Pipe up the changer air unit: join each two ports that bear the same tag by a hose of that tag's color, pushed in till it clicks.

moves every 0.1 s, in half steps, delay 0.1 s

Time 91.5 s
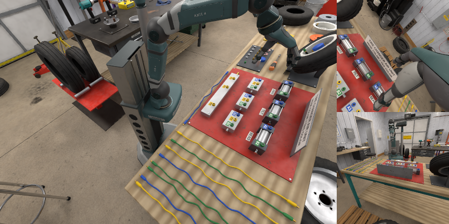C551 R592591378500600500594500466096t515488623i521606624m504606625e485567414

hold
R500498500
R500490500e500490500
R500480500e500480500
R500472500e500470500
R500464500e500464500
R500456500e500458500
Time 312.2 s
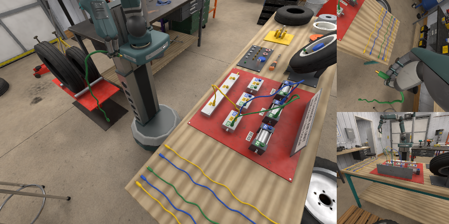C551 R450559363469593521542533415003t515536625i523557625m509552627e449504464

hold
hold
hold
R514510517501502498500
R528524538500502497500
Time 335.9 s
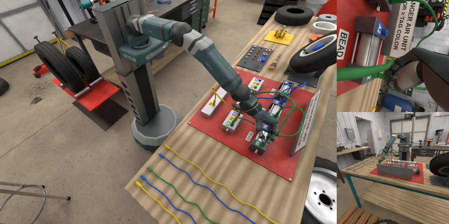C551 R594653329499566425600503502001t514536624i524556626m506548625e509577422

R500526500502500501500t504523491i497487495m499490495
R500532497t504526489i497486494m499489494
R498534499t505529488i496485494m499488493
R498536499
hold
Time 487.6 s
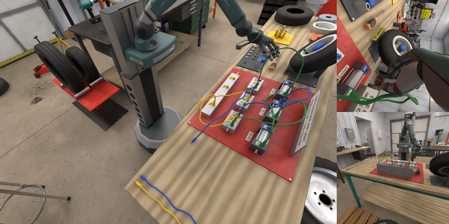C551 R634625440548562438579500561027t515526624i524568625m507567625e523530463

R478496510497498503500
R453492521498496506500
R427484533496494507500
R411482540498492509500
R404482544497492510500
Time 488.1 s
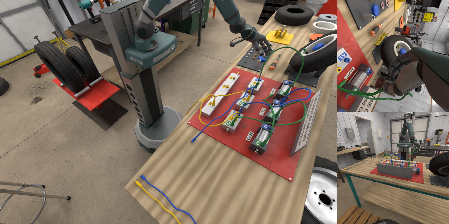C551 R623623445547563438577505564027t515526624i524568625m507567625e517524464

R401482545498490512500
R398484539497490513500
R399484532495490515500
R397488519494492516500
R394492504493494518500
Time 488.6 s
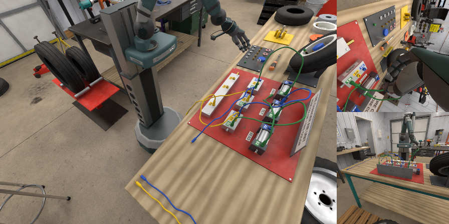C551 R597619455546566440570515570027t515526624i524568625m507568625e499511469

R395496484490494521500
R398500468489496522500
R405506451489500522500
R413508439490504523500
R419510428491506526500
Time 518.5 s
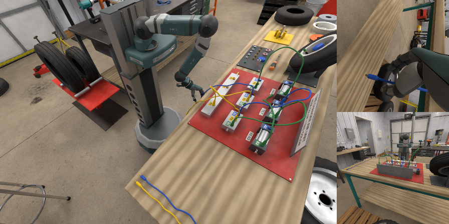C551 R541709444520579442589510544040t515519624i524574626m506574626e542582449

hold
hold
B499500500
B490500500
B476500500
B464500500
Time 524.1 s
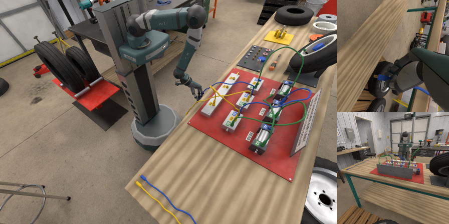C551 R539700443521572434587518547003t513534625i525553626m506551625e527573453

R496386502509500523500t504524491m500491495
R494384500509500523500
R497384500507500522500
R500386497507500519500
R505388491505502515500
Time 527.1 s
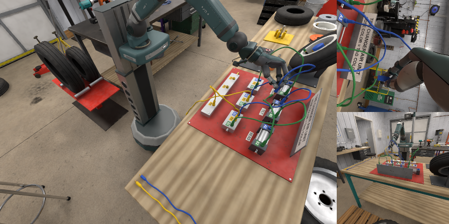C551 R602610364521558421598485515002t512534625i523553626m505549625e501531444

R535584456498502499500
R526580467
R517576477
R510572485500500500500
R506568490t504522492i498488495m500493496
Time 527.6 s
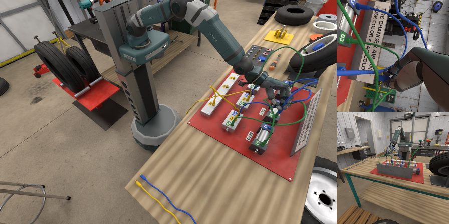C551 R609630354519557420598485513002t513534625i523553626m505549625e511553435

R505566491t504519494i498489496m501494497
R504562493498500499500
R502556494
R501544496
R500530497
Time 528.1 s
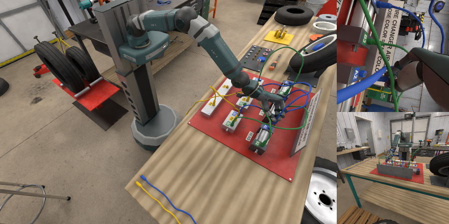C551 R610647352519557420598485513002t512533625i524551626m507549625e514566432

R498514499500500500500
hold
hold
hold
hold
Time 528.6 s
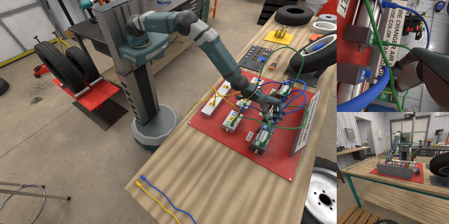C551 R610649351519557420598485512002t512533625i524551626m507549625e515570431

hold
R500492500
R500484497
R492480488500502500500
R484484479500504500500
R480488475501504498500
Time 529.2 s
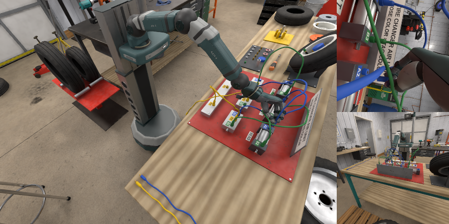C551 R609646350518557420598485511002t512533625i524551626m507549625e514568431

R481490476500504500500
R484492479500504500500
R490494484
R494498492
hold
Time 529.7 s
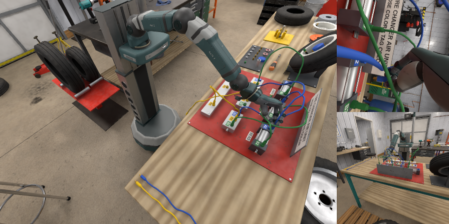C551 R605644344515557419599485508002t512533625i524551626m507549625e512566429

hold
hold
R508504506503500497500
R514508515505500497500
R519512524510500495500
R521512528511500493500
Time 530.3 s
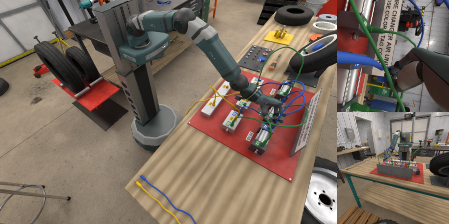C551 R606645346516558420598483508002t512533625i524551626m507549625e512567429

R520514525508500494500
R517516520507500495500
R510514513
R503510505
R500506500
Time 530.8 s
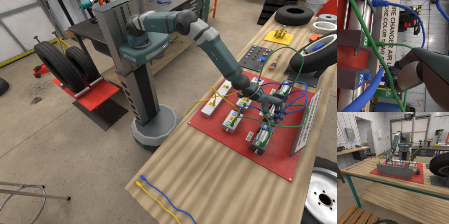C551 R611649351519563425598479506002t512533625i524551626m507549625e514569431

R500506500
R500506500
R500506500
R500508500
R500512500
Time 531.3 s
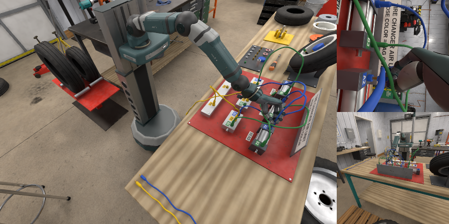C551 R611650351519563425598479506002t512533625i524551626m507549625e515570431

hold
hold
hold
hold
hold
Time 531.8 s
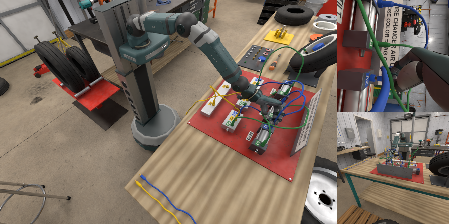C551 R611652352519563425598479506002t512533625i524551626m507549625e515572431

hold
R500506500t505523493i497490496m499493497
R500512500t505525492i496489496m498492496
R500518500
R500522500t505526491i496488495m499491495
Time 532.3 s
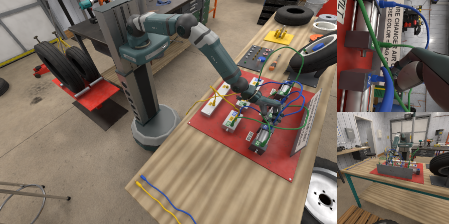C551 R611653351519563425598479506001t511533625i524551626m506548625e515573431

R500528500t507528490i497487495m500490495
R498536499t507530488i496485494m499489494
R499540502t507533486i495484493m497488494
R499542502
hold
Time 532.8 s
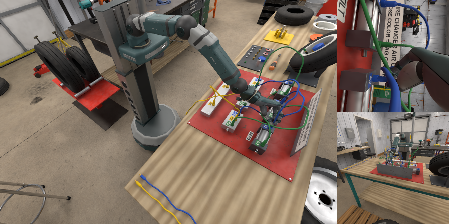C551 R611654351520561424597477507001t510534625i522551626m506548624e515575430

hold
hold
hold
hold
hold
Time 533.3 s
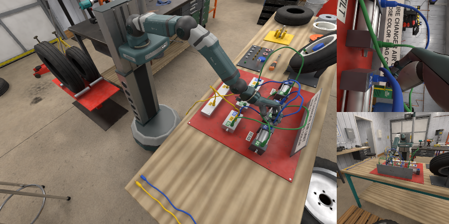C551 R611654351520561424597477507000t509535625i525550626m505548624e515575430

hold
R500522500
R500506500t509530488i494486494m499489494
R502498501t508529489i494486494
R502494501t508528489i495486494m499490494
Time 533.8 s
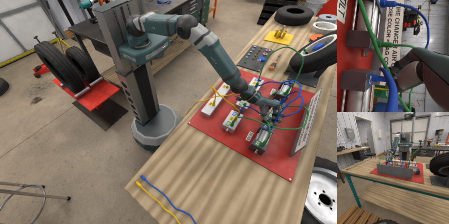C551 R611654351519563424597478506000t510535625i524551626m507548624e515574430

Rt507528490m497490495
Rt507525492i497487495m498491496
Rt507526491i496487495
Rt506527490i495486494m497490495
Rt506521493i497489496m498493496
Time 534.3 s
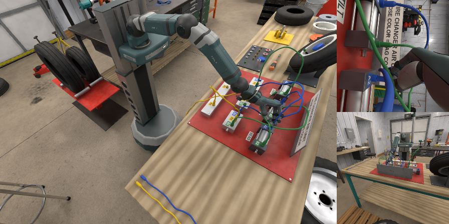C551 R611653351519563425598479506000t511534625i525551626m507548625e515573430

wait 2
Rt506522493m498492496
Rt505520494i496491497m498494497
Rt505510497i498500499m499503499
Rt504498499i500512501m500513500
Rt504494499i499514500m500517500
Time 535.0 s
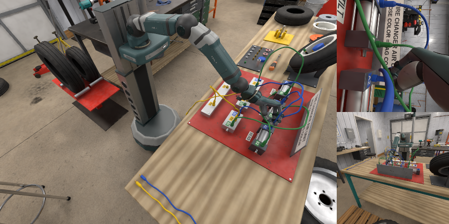C551 R611653351519563425598479506002t511534625i525552626m506550625e515573430

Rt504494499i499513498m500515500
Rt504495499i498513497m500507500
Ri498510498
Ri499508499
Ri500505501
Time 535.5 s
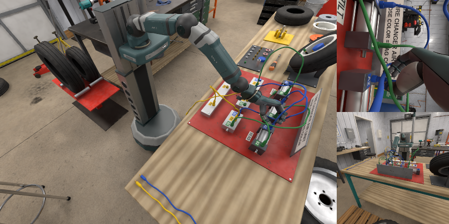C551 R611653352519563425598479506024t516527624i523567623m506566625e515572431

hold
R497496503t499503500i501505502m500498500
R495486515500500500500t499498501i501501502m500502501
R488474529500498500500t499498501i501499501m500503500
R476466540500498500500t499499501i500501501m500499500
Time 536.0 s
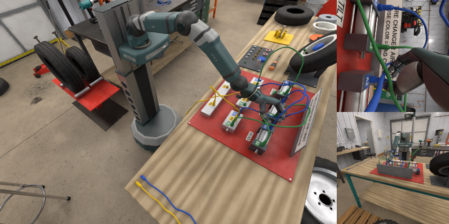C551 R610651354519563425597479507025t516528624i524570625m506566626e515570431

R462460544t500499500i500498500m500501500
R448460542t500499500
R442460540
R441458539
R442456540
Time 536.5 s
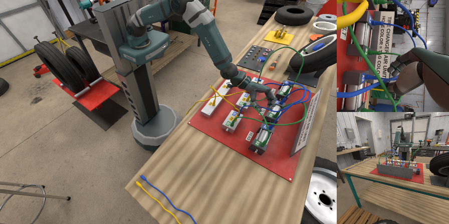C551 R599641365520563425597478508027t515526624i524568625m506567626e510550436

R445454540
R448452540
R448450540502500501500
R452450538
R457454535500500500500
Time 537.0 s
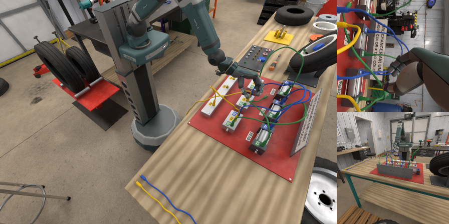C551 R585628376520563425597478508027t515526624i524568625m506568626e501532443

R465464528
R475474520
R485484511
hold
hold
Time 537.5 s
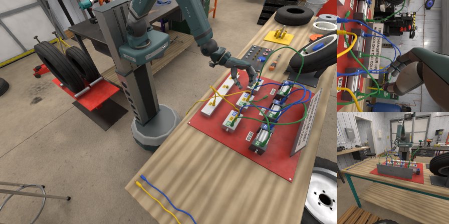C551 R578620382521563425597478509027t515526624i524568625m506568626e493522449

R500500500
hold
R494492508503500503500
R482482518508500506500
R466466537513502509500
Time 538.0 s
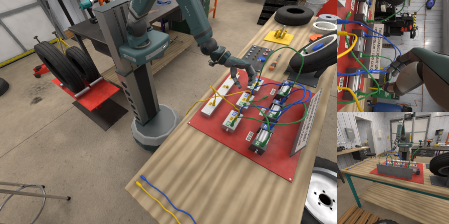C551 R577620383520565426598479508027t515526624i524568625m506568626e493522450

R452454551518502510500
R444448557521504513500
R441450557524504515500
R435454555525506514500
R426460550524510512500
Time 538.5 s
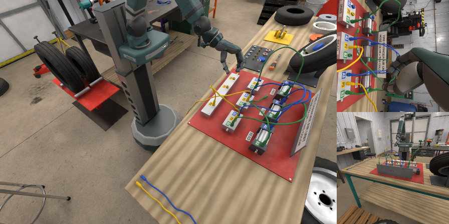C551 R563608397511578438599489503027t515526624i524568625m506568626e477509461

R420470542525514511500
R413480534526518509500
R408490524523522507500
R404498518523526504500
R406502512521528503500
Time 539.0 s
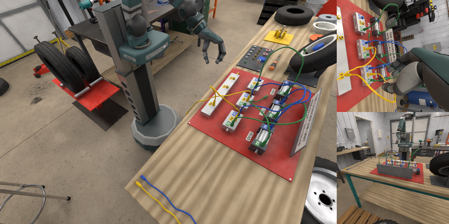C551 R541603408497589455599497487027t515526624i524568625m506568626e459503474

R414504508519528503500
R428504504516524503500
R445504503512518502500
R466502500506510502500
hold
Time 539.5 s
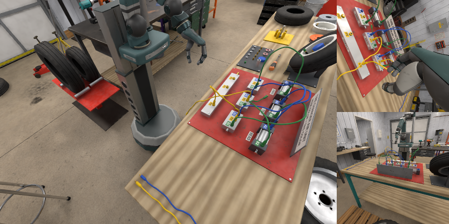C551 R522604411488595470594501467027t515526624i524568625m506568626e448502482

R497500497502502501500
R498500499
hold
B504500500
B517500500
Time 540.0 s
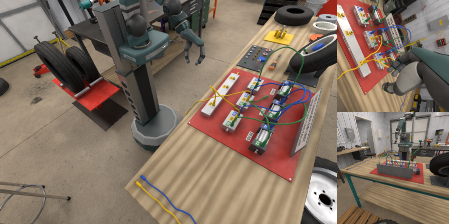C551 R521604411487595471594502465027t515526624i524568625m506568626e447502483

B532500500
B541500500
B539500500
B526500500
hold
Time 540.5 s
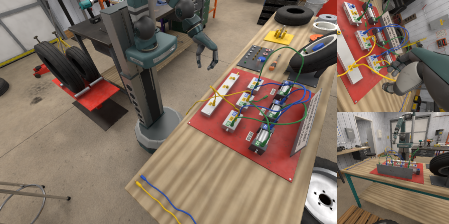C551 R535604400487595471594502465027t515526624i524568625m506568626e459502473

hold
hold
hold
hold
hold
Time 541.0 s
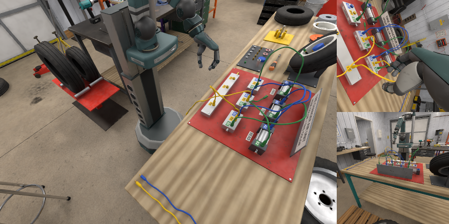C551 R535604400487595471594502465027t515526624i524568625m506568626e461502472

hold
R484500515509502508500
R465502525518506513500
R441516513519518511500
R427532487518530507500
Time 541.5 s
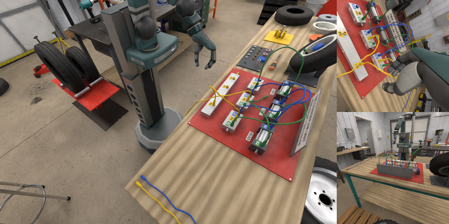C551 R530604403481596478592510463027t515526624i524568625m506568626e459502473

R427546456510536501500
R431550436500536494500
R433552427494536492500
R434552423492534491500
R436554421489534491500
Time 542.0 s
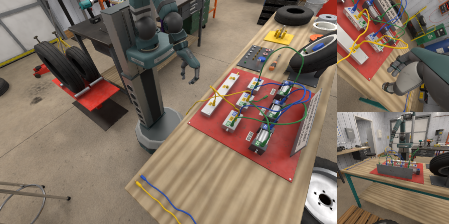C551 R512617391479597489576509436027t515526624i524568625m506568626e463502468

R436554421489532491500
R436550421489532491500
R437546417489530491500t500505500i500495500m500494500
R438540413491530492500
R439536411491528492500t500505500i500495500m500494500
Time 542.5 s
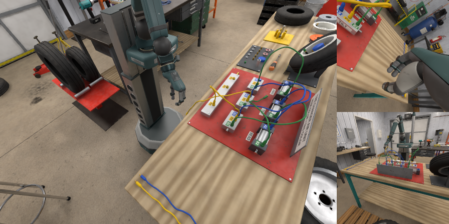C551 R497630371484598487555498417022t515528625i524566625m506565626e470505449

R439530408492528494500t500505500i500495500m500494500
R441526405494526492500t500505500i500495500m500494500
R446520404494526492500t500505500i500495500
R447516402494524492500t500501500i500499500m500499500
R447514402495522493500t500506498i499497499m500497498
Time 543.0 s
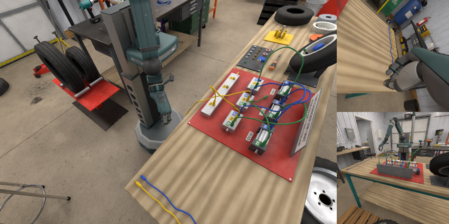C551 R483637347489598486533491406007t515535625i524558626m506557626e469513429

R447514402495522493500t500501500i500499500m500499500
R448514401495520493500t500508498i499496499m500496498
R450512402494520492500t501513495i499493498m499494497
R450512402494520492500t500499500i501500500m500502500
R448514403494518492500i501502501
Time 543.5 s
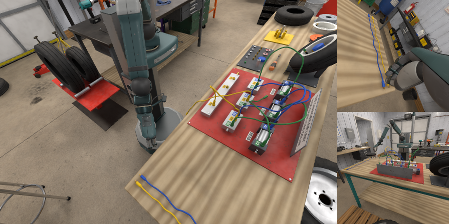C551 R471640322493599485514486402000t516544622i523554624m506552623e465523414

R448514403495516493500
R450514405495516493500
R455512411494516492500t500499501
R458510420494514492500
R468508439495510496500
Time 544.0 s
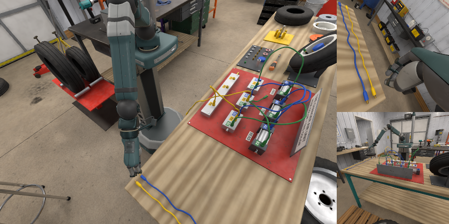C551 R459644298498598483498483402004t515537624i524556625m506557625e460537402

R478506458497506497500
R490502478
hold
R498500499
hold
R501502498
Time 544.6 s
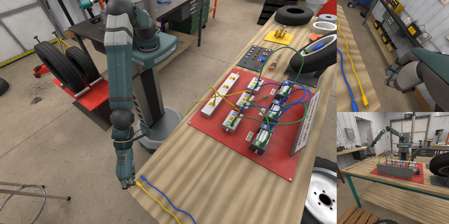C551 R455645290499598481494481402004t515537624i524556625m506557625e457544397

R516512490500498500500
R534522476500494500500
R552536460500492500500
R563546451500490500500
R570550446500490500500
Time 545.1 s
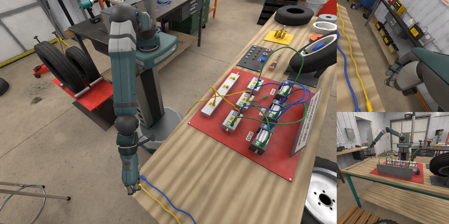C551 R461649285500598482497482402004t515537624i524556625m506557625e460550394

R570550446500490500500
R568552451500490500500
R563556454500492500500
R544556467500494500500
R526556482
